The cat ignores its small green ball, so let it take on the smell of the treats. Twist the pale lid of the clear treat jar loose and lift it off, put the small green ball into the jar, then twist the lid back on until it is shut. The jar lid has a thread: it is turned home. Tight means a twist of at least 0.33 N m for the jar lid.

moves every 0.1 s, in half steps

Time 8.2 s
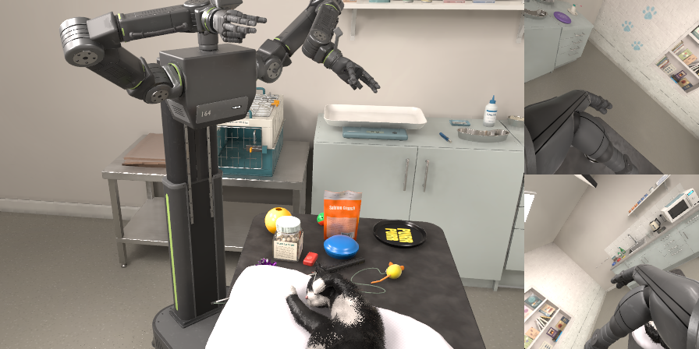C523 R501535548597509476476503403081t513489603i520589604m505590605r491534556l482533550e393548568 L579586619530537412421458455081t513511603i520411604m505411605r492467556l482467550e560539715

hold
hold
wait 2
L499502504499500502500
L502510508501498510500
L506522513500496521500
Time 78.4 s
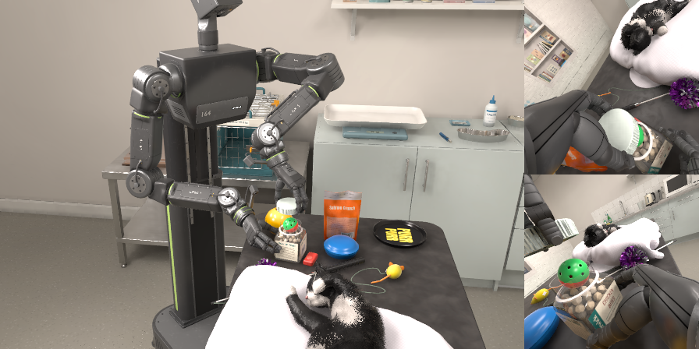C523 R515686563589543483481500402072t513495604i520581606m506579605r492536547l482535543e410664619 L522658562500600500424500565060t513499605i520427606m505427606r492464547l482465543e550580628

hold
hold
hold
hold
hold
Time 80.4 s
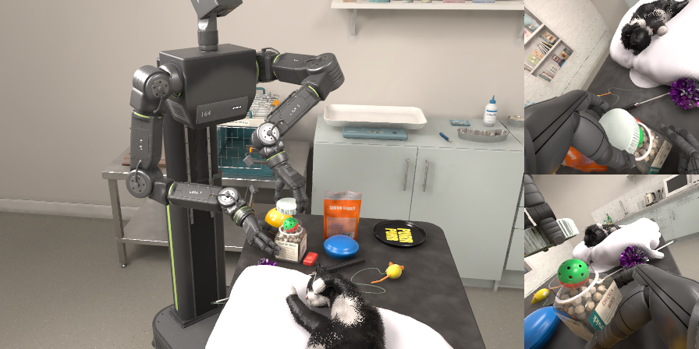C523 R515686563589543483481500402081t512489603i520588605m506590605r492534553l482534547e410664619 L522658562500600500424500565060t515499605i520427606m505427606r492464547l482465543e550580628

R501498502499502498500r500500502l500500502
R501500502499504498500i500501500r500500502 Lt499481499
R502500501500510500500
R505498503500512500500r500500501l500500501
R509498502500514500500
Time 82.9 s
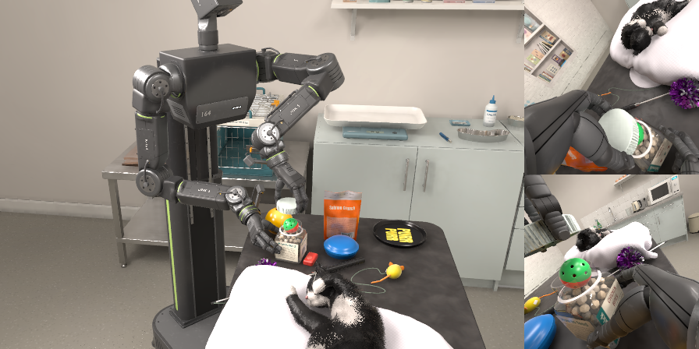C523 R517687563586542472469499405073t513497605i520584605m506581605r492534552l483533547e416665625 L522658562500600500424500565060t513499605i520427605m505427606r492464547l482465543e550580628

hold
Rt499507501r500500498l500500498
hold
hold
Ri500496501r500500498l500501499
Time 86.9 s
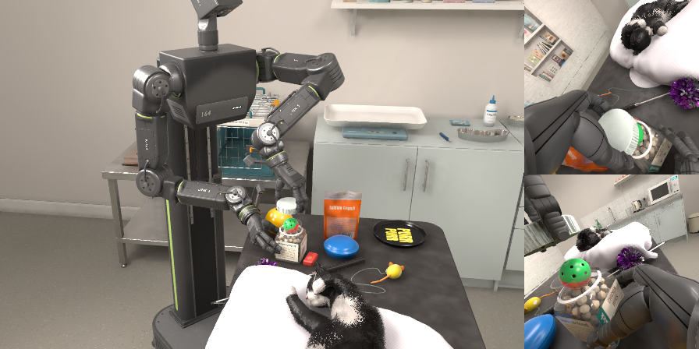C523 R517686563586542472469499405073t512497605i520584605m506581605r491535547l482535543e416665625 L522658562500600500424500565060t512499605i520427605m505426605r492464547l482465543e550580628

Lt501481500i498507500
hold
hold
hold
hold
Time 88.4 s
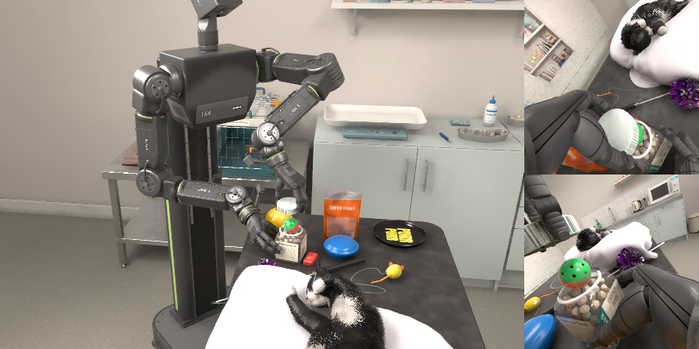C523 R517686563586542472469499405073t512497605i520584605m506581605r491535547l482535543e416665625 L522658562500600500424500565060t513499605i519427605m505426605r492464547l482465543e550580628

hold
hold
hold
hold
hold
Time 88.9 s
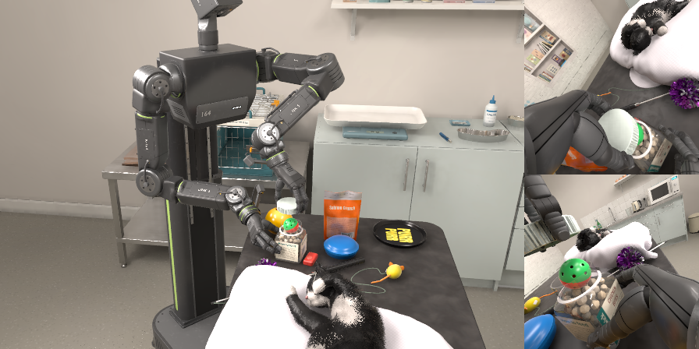C523 R517686563586542472469499405073t512497605i520584605m506581605r491535547l482535543e416665625 L522658562500600500424500565060t513499605i519427605m505426605r492464547l482465543e550580628

hold
hold
hold
Lt502482500i499508500
hold
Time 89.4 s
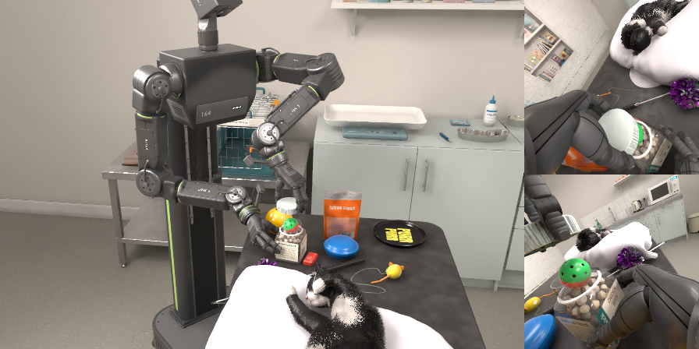C523 R517686563586542472469499405073t512497605i520584605m506581605r491535547l482535543e416665625 L522658562500600500424500565060t513499605i520427605m505427605r492464547l482465543e550580628

hold
hold
hold
hold
Lt499481500
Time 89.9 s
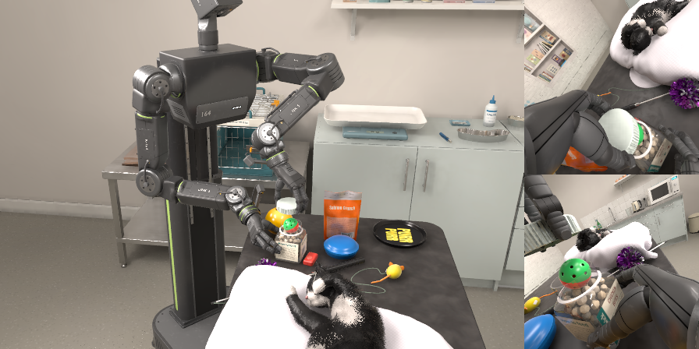C523 R517686563586542472469499405073t512497605i520584605m506581605r491535547l482535543e416665625 L522658562500600500424500565060t514499605i520427605m505427605r492464547l482465543e550580628

hold
hold
hold
hold
hold
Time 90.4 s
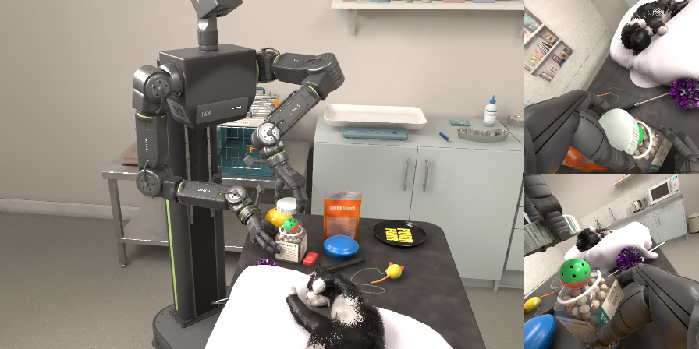C523 R517686563586542472469499405073t512497605i520584605m506581605r491535547l482535543e416665625 L522658562500600500424500565060t513499605i520427605m505427605r492464547l482465543e550580628

hold
hold
hold
hold
hold
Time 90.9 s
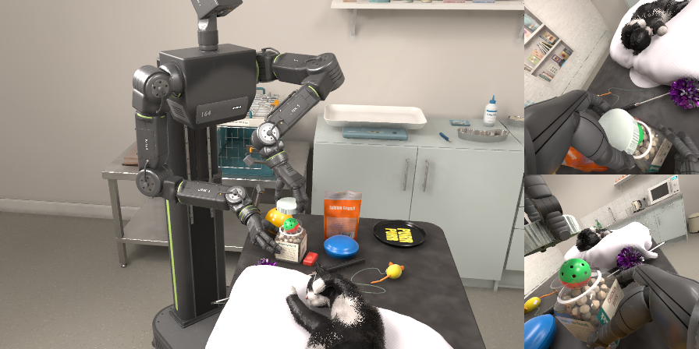C523 R517686563586542472469499405073t512497605i520584605m506581605r491535547l482535543e416665625 L522658562500600500424500565060t513499605i520427605m505427605r492464547l482465543e550580628

hold
hold
hold
hold
hold
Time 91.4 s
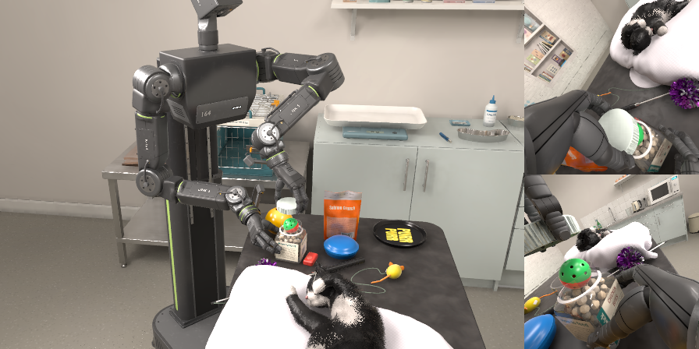C523 R517686563586542472469499405073t512497605i520584605m506581605r491535547l482535543e416665625 L522658562500600500424500565060t513499605i520427605m505427605r492464547l482465543e550580628

hold
hold
Lt499482500i500508500
hold
hold
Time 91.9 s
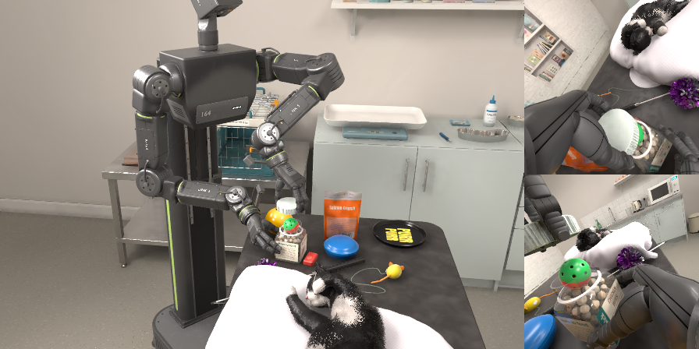C523 R517686563586542472469499405073t512497605i520584605m506581605r491535547l482535543e416665625 L522658562500600500424500565060t512499605i520427605m505427605r492464547l482465543e550580628

hold
hold
hold
hold
hold
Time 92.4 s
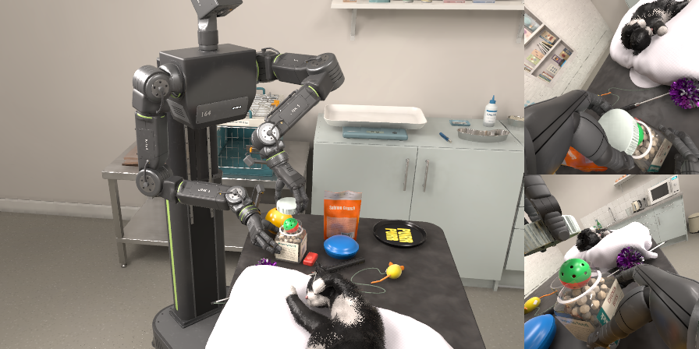C523 R517686563586542472469499405073t512497605i520584605m506581605r491535547l482535543e416665625 L522658562500600500424500565060t512499605i520427605m505427605r492464547l482465543e550580628

hold
Rt500506501i500497500r500501500
hold
hold
hold
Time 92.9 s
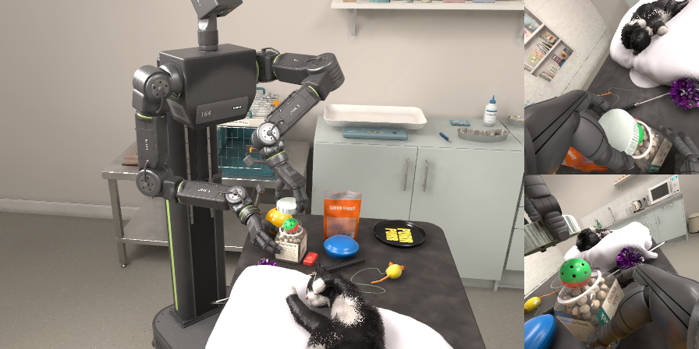C523 R517686563586542472469499405073t512497605i520583605m506581605r491536547l482535543e416665625 L522658562500600500424500565060t512499605i520427605m505427605r492464547l482465543e550580628

Lt501482500
hold
hold
hold
hold
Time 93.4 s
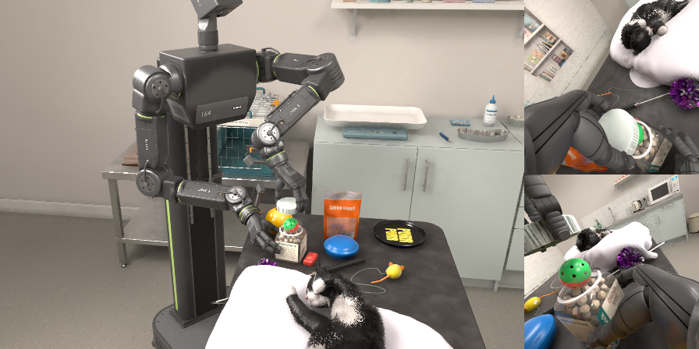C523 R517686563586542472469499405073t513497605i520583605m506581605r491536547l482535543e416665625 L522658562500600500424500565060t513499605i520427605m505427605r492464547l482465543e550580628

hold
hold
hold
hold
L500506500498500501500
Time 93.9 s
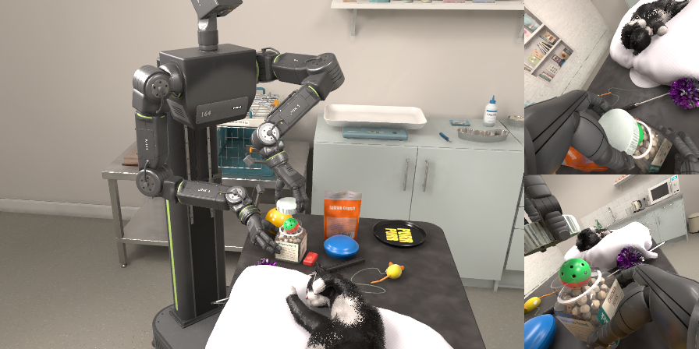C523 R517686563586542472469499405073t513497605i520583605m506581605r491536547l482535543e416665625 L522658562500600500424500565060t513499605i520427605m505427605r492464547l482465543e550580628

L502516499496500501500t501484500i498506500m500509499
L505530496494500500500t501485500m500508499
L507538494492500500500t501486500
L505536495t501487500i499505500
L503528497m501507499
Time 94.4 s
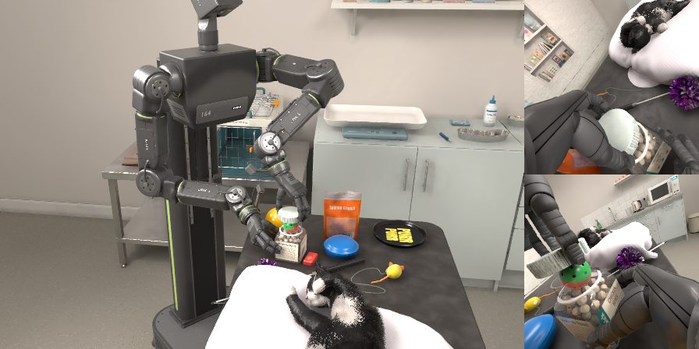C523 R517686563586542472469499405073t512497605i520583605m506581605r491536547l482535543e416665625 L523665560500600496424502565060t514499605i519427605m505427605r492464547l482465543e550585627

L501522502
L501520502t499487500
L499522502
L501520502
L499518502
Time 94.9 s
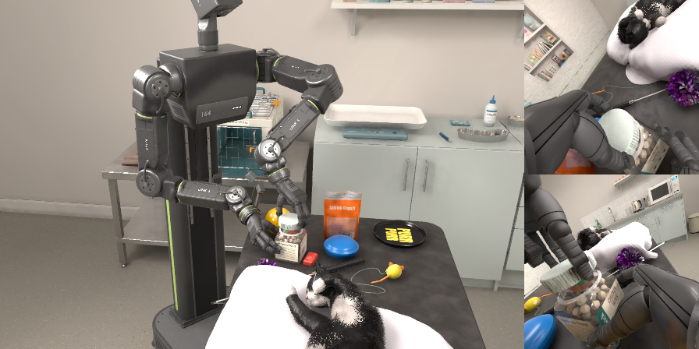C523 R517686563586542472469499405073t513497605i520583605m506581605r491536547l482535543e416665625 L523669560500600496424503565060t513500604i519427605m505427605r492464547l482465543e550589627

L499516502498498501500
L499510502
hold
Lt500489501
hold
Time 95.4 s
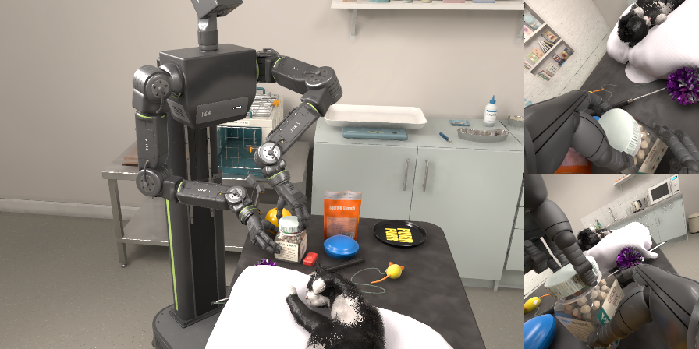C523 R517686563586542472469499405073t512497605i520583605m506581605r491536547l482535543e416665625 L523671560499600495424503565061t513499604i519426605m505426605r492464547l482465543e549590627

hold
hold
hold
hold
hold
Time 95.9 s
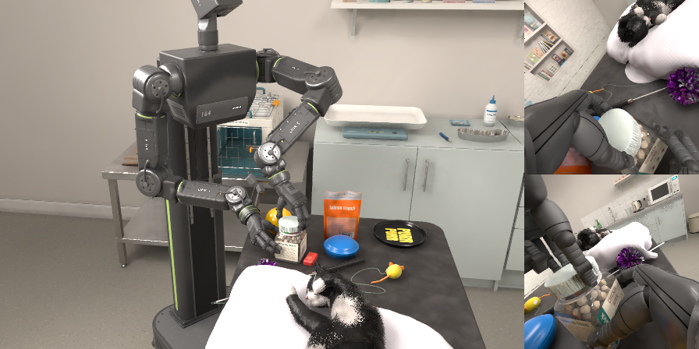C523 R517686563586542472469499405073t512497605i520583605m506581605r491536547l482535543e416665625 L523671560499600495424503565061t513499605i519426605m505426605r492464547l482465543e549590627

hold
hold
hold
hold
hold
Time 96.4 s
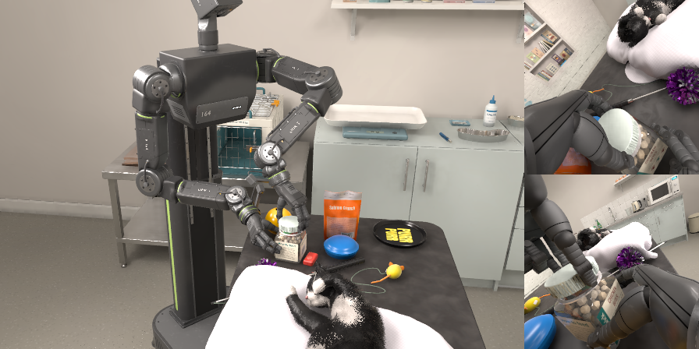C523 R517686563586542472469499405073t512497605i520583605m506581605r491536547l482535543e416665625 L523671560499600495424503565061t513499605i519426605m505426605r492464547l482465543e549590627

hold
hold
hold
hold
hold
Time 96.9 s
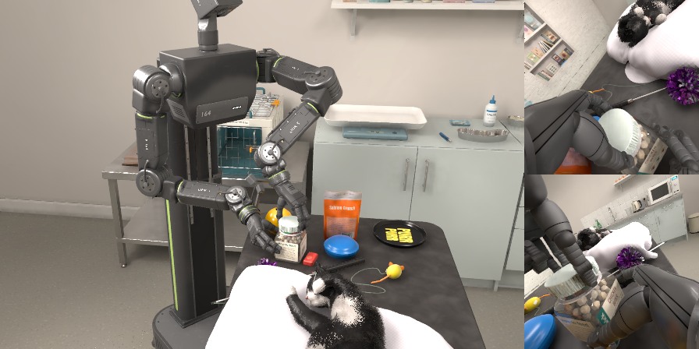C523 R516686563586542472469499405073t512497605i520583605m506581605r491536547l482535543e416665625 L523671560499600495424503565061t513499605i519426605m505426605r492464547l482465543e549590627

hold
hold
hold
hold
hold
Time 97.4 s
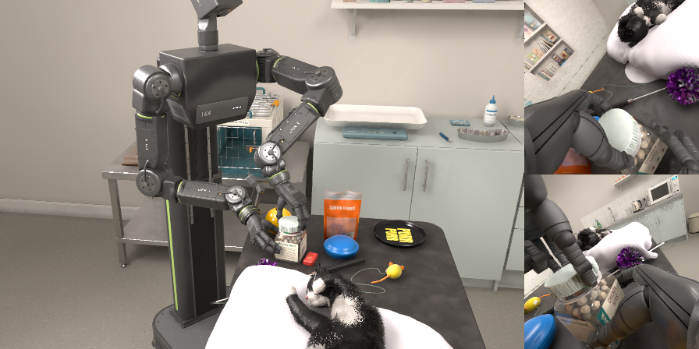C523 R516686563586542472469499405073t512497605i520583605m506581605r491536547l482535543e416665625 L523671560499600495424503565061t513499605i519426605m505426605r492464547l482465543e549590627

Rt499506501i501499501
hold
hold
hold
hold
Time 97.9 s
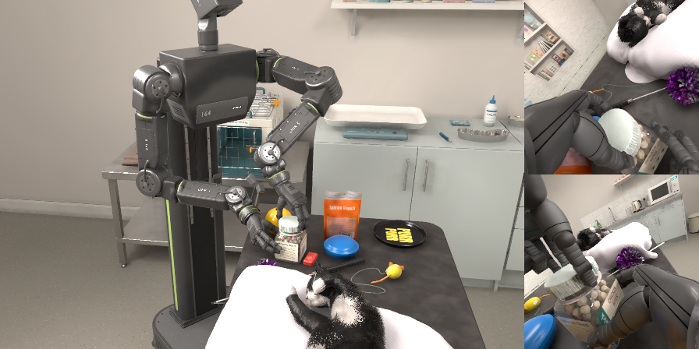C523 R516686563586542472469499405074t512496605i521584605m506581605r491536547l482535543e416665625 L523671560499600495424503565061t513499605i519426605m505426605r492464547l482465543e549590627

hold
hold
hold
hold
Rt501506502i500497501
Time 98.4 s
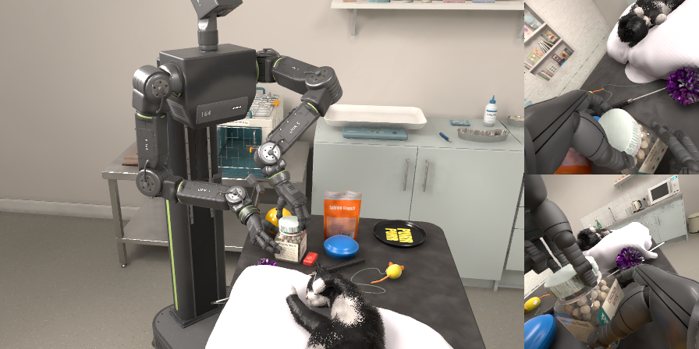C523 R516686563586542472469499405074t512496605i521584605m506581605r491536547l482535543e416665625 L523671560499600495424503565061t513499605i519426605m505426605r492464547l482465543e549590627

hold
hold
hold
hold
Li500505500
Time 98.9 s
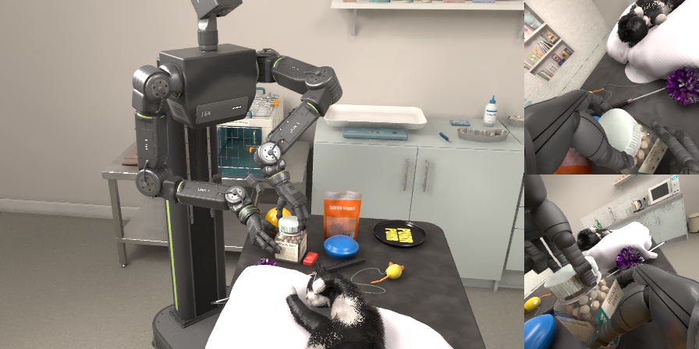C523 R516686563586542472469499405076t512494605i521585605m506581605r491536547l482535543e416665625 L523671560499600495424503565061t513499605i519426605m505426605r492464547l482465543e549590627

hold
hold
hold
hold
hold
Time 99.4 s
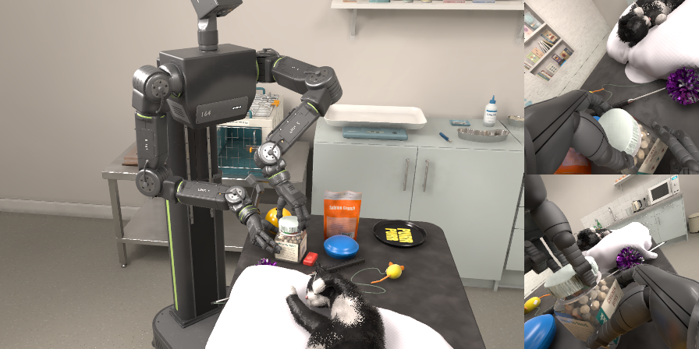C523 R516686563586542472469499405076t512494605i521585605m506581605r491536547l482535543e416665625 L523671560499600495424503565061t513499605i520426605m505426605r492464547l482465543e549590627

hold
L499500502500524500500
Rt501517502i499493501m499492500l500500501 L499500502500550500500t502480500i499510500m499512499r500500501l500500501e539514529
Rt502530501i499487502m499486499r500500501 L501502502500580500500t502468496i499516499m499518497
Rt502535500i499485502m500483499 L501502504500600500500t501467496i499517499m500519497
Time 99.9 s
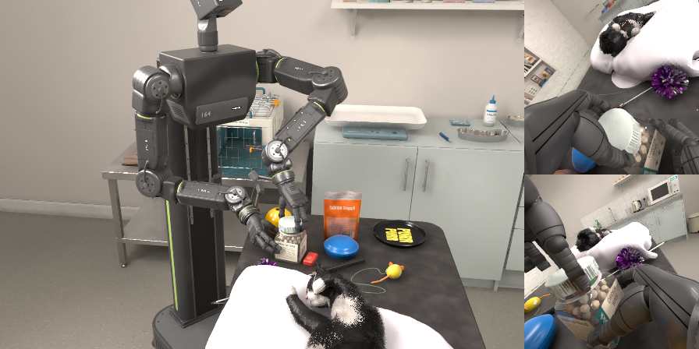C523 R516686563586542472469499405071t513498605i520583606m505581605r491536548l482535544e416665625 L523671560498600496448503585059t515498605i520427605m504426605r492464548l481465543e554591631

Rt502533499i499485502m500481499r500500499 L499502504500612500500t500467495i499517499e546474539
Ri499484502m500480498r500500499l500500499 L499500504498612501500r500500499l500500499
Rt501532498 L499500504498586501500m500519496
L499500502499554502500
L499500502501532502500
